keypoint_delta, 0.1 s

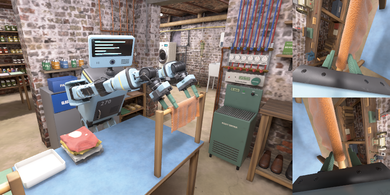R 127 309 759, 57 74 -36, 54 -67 -51, 43. L 275 307 918, 38 74 -56, -53 67 52, 41. Base. Camera 1478, 0 32 95, 100 -1 0

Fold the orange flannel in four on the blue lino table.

R498503500505495498500500503 L500503501502496495498501501 B500500500
